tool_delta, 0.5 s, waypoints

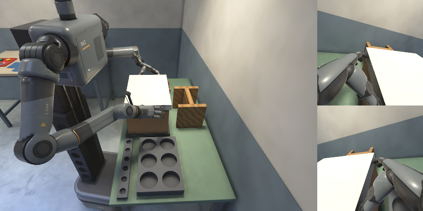R -54 607 746, -4 64 77, 100 7 -1, 96, tips 17 -37 106, 32 130 106, 6 131 107, -21 131 104. L -70 604 1120, 4 64 -77, -99 -7 -10, 96, tips 17 37 106, 32 -130 106, 6 -131 107, -20 -130 104. Base. Camera 832, 1 61 79, 100 -1 0

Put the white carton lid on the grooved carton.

R502494502500500500500t504499500i500500500m500499500r500500500 L501505502500500500500t503501500i500500501m500500500r500500500 B500500500
